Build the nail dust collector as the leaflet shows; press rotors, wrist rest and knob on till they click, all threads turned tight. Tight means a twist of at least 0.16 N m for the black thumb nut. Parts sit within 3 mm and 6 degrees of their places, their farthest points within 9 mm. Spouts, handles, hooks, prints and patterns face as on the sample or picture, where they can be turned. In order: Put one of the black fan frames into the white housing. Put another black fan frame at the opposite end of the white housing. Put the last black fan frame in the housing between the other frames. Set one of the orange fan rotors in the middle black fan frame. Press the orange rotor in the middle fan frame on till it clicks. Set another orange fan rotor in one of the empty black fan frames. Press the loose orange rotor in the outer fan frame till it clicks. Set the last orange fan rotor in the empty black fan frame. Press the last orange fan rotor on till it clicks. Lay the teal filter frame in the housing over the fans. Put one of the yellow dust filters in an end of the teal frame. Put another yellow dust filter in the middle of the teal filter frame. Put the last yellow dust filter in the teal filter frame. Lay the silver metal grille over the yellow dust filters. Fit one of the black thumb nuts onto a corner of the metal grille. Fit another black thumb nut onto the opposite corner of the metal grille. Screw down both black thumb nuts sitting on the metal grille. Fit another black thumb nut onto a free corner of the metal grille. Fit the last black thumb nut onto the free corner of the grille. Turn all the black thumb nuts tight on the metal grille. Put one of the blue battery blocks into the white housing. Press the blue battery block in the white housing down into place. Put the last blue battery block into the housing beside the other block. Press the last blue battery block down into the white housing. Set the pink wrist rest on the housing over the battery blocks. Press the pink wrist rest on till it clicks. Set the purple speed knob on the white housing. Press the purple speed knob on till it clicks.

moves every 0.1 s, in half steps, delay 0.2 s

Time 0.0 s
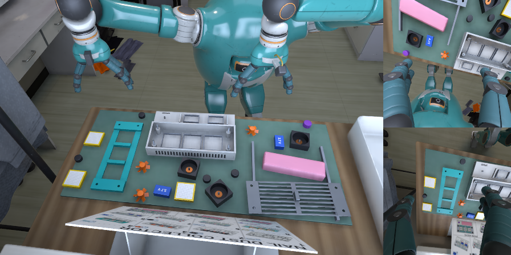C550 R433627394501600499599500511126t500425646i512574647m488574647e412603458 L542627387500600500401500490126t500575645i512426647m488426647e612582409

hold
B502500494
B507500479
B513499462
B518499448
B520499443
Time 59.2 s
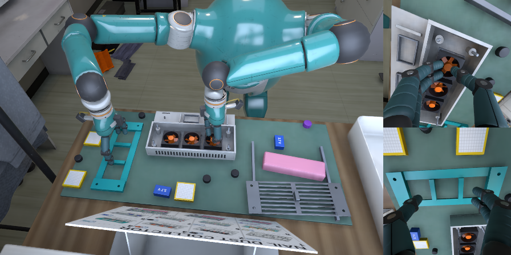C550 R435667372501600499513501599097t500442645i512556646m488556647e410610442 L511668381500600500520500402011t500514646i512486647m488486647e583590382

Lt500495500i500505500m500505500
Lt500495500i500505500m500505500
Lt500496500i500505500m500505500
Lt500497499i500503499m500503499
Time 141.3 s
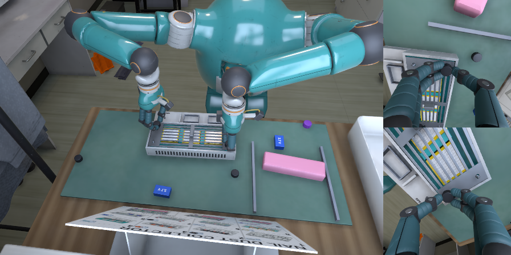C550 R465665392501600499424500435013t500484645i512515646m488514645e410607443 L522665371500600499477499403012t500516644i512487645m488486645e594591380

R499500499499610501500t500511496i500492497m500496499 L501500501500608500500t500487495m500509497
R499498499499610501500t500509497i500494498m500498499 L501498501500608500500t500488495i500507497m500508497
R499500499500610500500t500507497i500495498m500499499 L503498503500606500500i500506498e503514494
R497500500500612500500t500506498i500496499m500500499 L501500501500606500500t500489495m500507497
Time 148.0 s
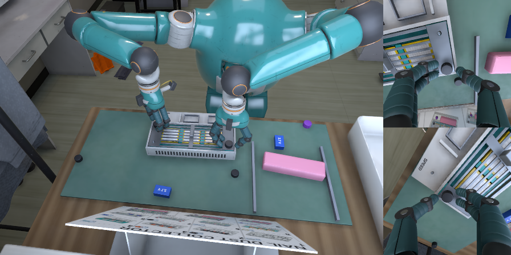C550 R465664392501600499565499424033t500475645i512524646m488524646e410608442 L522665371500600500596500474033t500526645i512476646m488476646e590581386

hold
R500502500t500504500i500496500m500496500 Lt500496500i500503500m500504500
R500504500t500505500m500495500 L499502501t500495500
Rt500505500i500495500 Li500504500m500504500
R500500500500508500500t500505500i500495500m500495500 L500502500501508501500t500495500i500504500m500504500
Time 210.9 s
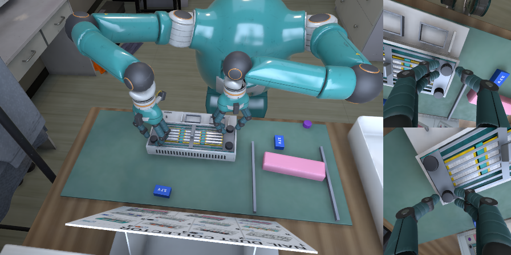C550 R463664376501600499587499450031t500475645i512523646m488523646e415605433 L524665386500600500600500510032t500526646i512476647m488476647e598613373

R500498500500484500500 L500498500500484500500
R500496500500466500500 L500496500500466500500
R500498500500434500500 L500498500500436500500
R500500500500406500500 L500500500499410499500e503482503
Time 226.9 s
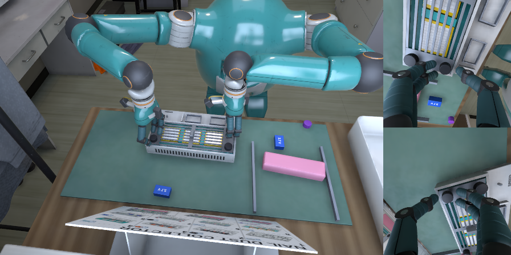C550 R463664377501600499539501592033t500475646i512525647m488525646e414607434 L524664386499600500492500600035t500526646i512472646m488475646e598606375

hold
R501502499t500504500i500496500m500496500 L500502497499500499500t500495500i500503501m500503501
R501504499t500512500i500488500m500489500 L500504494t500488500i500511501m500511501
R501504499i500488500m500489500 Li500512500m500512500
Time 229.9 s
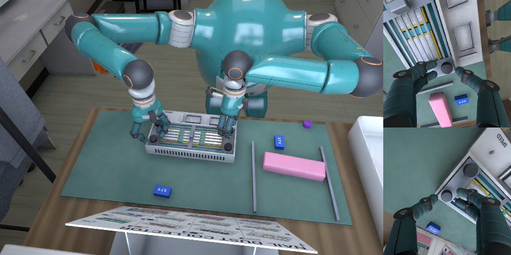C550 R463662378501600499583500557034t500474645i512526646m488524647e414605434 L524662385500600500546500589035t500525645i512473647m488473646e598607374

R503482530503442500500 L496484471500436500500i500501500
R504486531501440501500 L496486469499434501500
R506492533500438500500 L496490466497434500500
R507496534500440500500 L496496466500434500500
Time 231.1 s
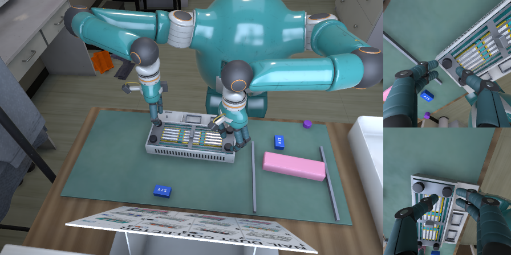C550 R466659394501600499494501600033t500475645i512525646m488524647e410605444 L521660369500600500438500578033t500525646i512475647m488475647e596604375

hold
R500500500
R500506500 L500506500
R500512500e503498497 L497512500
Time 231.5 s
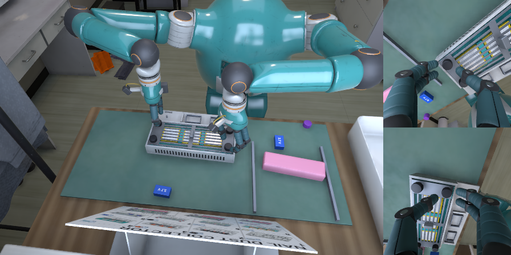C550 R466660393501600499494501600033t500475645i512525646m488524647e410605444 L521660369500600500438500579033t500525646i512475647m488475647e596604375

R500516497e501496499 L497516500
R500516497 L499516499499500501500
R501516499 L500514500
R500514500 L499512501
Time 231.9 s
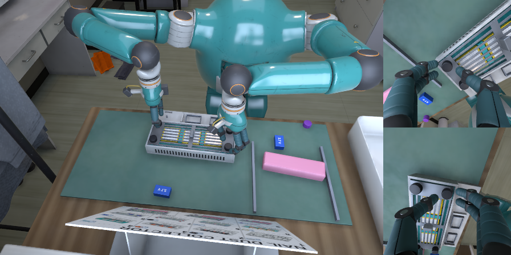C550 R466662393501600499494501600033t500475645i512525646m488524647e410605443 L521663369500600500438500579033t500525646i512475647m488475647e596605375

R500508500 L497508500
hold
R500500500
hold
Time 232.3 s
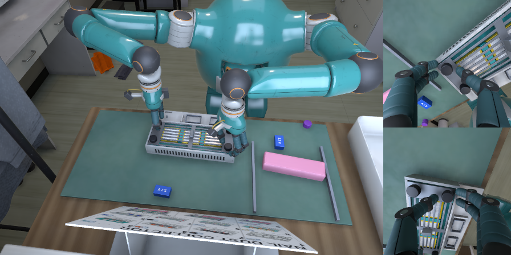C550 R466665393501600499494501600033t500475645i512525646m488524647e410605443 L521665369499600500438500579033t500525646i512475647m488475647e596606375

Rt500504500i500497500m500496500 Lt500495500i500504500m500504500
Rt500512500i500489500m500488500 Lt500488500i500512500m500512500
R500502500 L500502500m500512500
Rt500503499i500498500m500497499 Lt500492497i500506498m500506498
Rt500511495i500493497m500493497 Lt500484492i500511495m500511495
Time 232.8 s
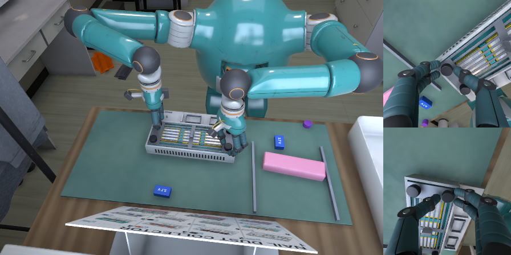C550 R466665393501600499494501600017t500482646i512517646m488516647e410605443 L521665369499600500438500579017t500517646i512484647m488483647e596606375

Rt500522489i500486494m500485493 Lt500475486i500517492m500518491
Rt500529484i500479490m500479490 Lt500473485i500518492m500520491
Rt500527485i500482492 Lm500520491
Rt500528485i500481492m500479491 Lt500472485i500519492m500521491
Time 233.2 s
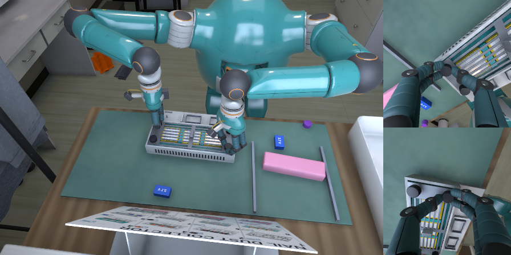C550 R466665393501600499494501600012t500485644i512514645m488514645e410605443 L520665369499600500438500579012t500515644i512487645m488485645e595607375

hold
R500498503501504501500 L503498497499504499500
R500498503501524501500 L503498497499524499500e501494501
R501498501500544500500 L503498497500546500500
R501498501500554500500 L503498497500556500500
R501498501500558500500 L503498497500558500500
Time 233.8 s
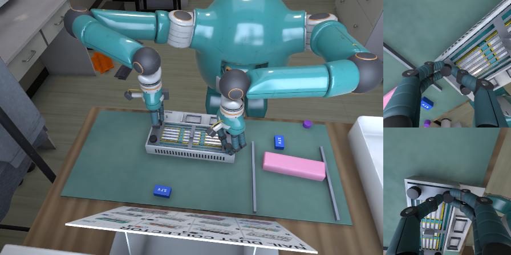C550 R466665393500600499507501600011t500485644i512513645m488514646e410605443 L520665369500600499448500586012t500515644i512487645m488486645e595606375

R503500503500560500500 L503498497500558500500
R503500503500556500500i500481491m500478489 L503498497500554500500
R501500501500534500500 L501498499500536500500
hold
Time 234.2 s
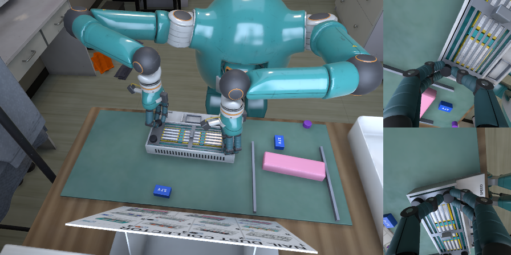C550 R466665393500600499547501588011t500485644i512513645m488515646e410605443 L521665369500600500487500599011t500515644i512487646m488486645e596608374

R500500500500504500500 Li500521490
hold
hold
R499500499500522500500
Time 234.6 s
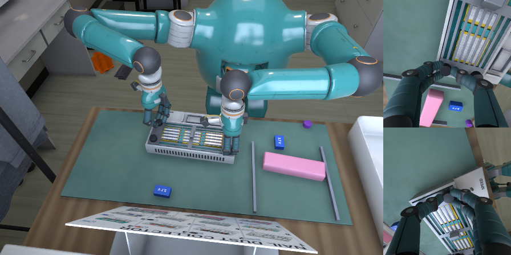C550 R466665393500600499555501583011t500486644i512514645m488514646e410605443 L521665369500600500497500600011t500514644i512486646m488486646e596609374

R499500499500540500500
R501498499500548500500
R501498499499546499500
R503498497499528499500t500525486i500483492m500475488
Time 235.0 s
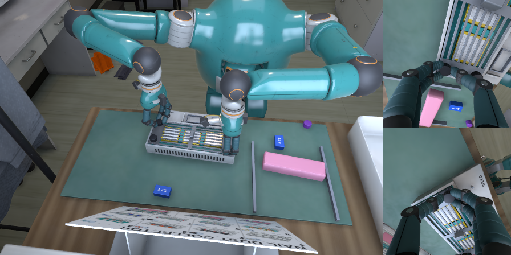C550 R466665393500600500570500572011t500486644i512513645m488516646e410606443 L521665368500600500497500600011t500514644i512486646m488486646e596609374

hold
hold
Rt500519491i500488495m500480492 Lt500480490i500517493m500516493
R502500496t500507498i500496499m500493498 L499500501t500493497i500506498m500506498
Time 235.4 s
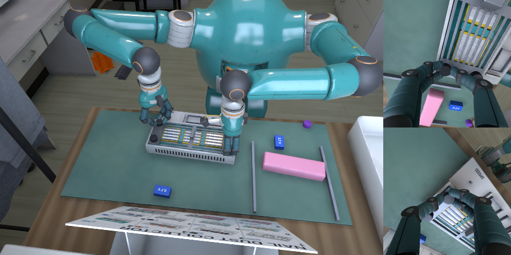C550 R466665394500600500580500560010t500487644i512511644m488516646e410606443 L521665368500600499497501600011t500513644i512485646m488486646e596608374

Rt500499500i500501500m500501500 Lt500501500i500499500m500499500
Rt500498500i500502500m500502500 Lt500502500i500498500m500498500
Rt500497500i500504500m500502500 L497500503500502500500t500503500i500498500m500497500
Rt500496500i500505500m500503500 Lt500504500i500497500m500497500
R503498497t500487500i500517501m500512500 Lt500513501i500488500m500488500
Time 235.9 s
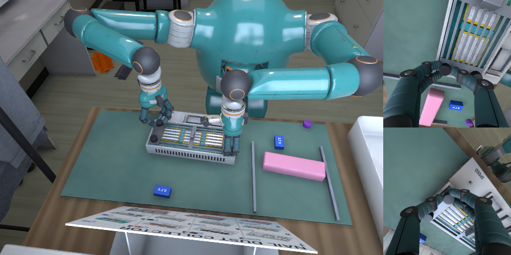C550 R466665393500600500581500559015t500484644i512513645m488519647e410606443 L521665368500600499498501600017t500516644i512482646m488482646e596608374

R503494497t500479500i500529501m500523499 L499496501t500521501i500478499m500477499
R502484493t500480501i500531501 L503484500500498500500t500520501i500480500m500473499
R502472487500494500500i500515501m500511500 L510474502500492500500i500488500m500486500
R504468469500472500500i500503500e511490476 L520472504500472500500t500506500i500496500m500497500
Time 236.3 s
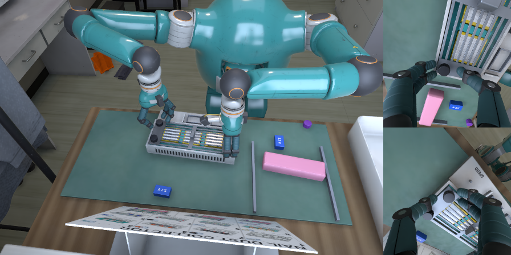C550 R466663393501600499581500559055t500465645i512537646m488537646e411605443 L521664369500600499498501600054t500534645i512464646m488463646e596608374

R505472452500450500500i500497500m500499500e517490463 L528476507500452500500
R507480445500438500500m500499500 L531482507500440500500
R507490445500432500500 L531488507500434500500t500501500e531476507
R505498444499430501500 L531494507500432500500e531478507
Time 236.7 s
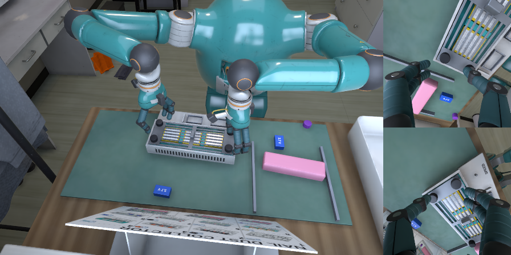C550 R467657383501600499558500582063t500460646i512540646m488540646e414604436 L527658370500600499466501594063t500540645i512460646m488459646e601604375

R507500442499430501500 L532496509501432501500e531482507
R507500445500430500500 L532498509501432501500e534486507
R507500445500430500500 L532498509500432500500
R505500444500430500500 L532498509500434500500
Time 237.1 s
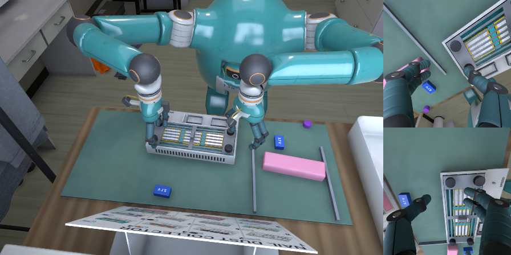C550 R468657371501600500508500600063t500460646i512540646m488540646e418606426 L534657372499600499424500565064t500541645i512460646m488460646e608599377

R505502444500430500500 L532500509500434500500
R507500445497428500500 L532500509500432500500
R507500445497428500500e529504463 L529500508500432500500
R505502444500430500500e531502463 L532500509501432501500
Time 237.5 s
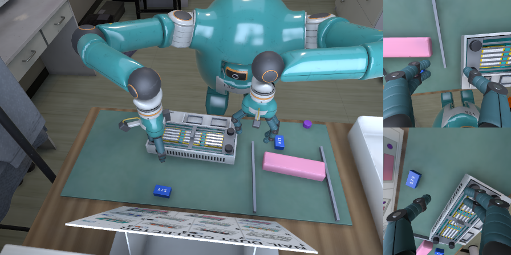C550 R470657359501600499456501590063t500460646i512540646m488540646e424608417 L541657374500600499402500519064t500541645i512460646m488460646e616597379

R507504445500430500500 L532500509501432501500
R507508445500430500500 L532500509501432499500e528482515
R505514446499432501500 L532500509501432499500
R506526451497442500500 L531500507500434500500
